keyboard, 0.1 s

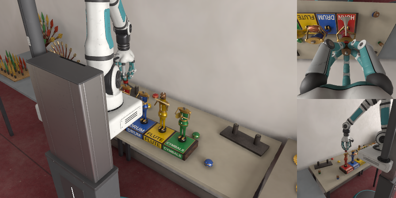R -122 625 1215, 0 100 0, 2 0 100, 22, tips 0 -19 146, 18 -6 146, 11 15 147, -11 16 147, -18 -6 146. Base. Camera 905, 0 53 85, 100 0 0

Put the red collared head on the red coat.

> f2 s1 e1 x15
